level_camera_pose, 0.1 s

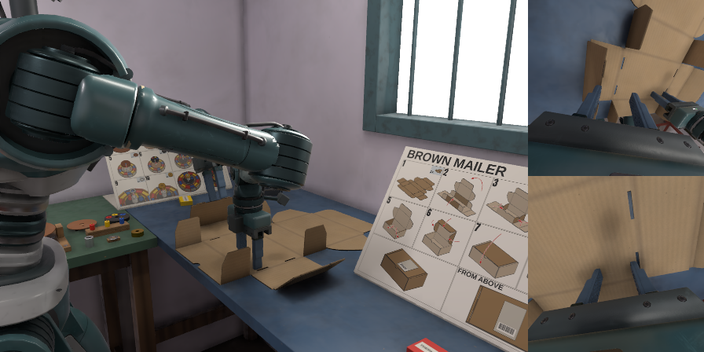R -40 436 920, 0 100 0, 59 0 -81, 50. L -132 347 1134, 21 93 -29, 54 -36 -76, 51. Base. Camera 451, 0 25 97, 100 2 0
R490609480500600500559500419050 L467587534521593471554464424051 B500500500

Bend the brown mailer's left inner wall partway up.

R490610480499600500559501419051 L470585529522593470554463424051
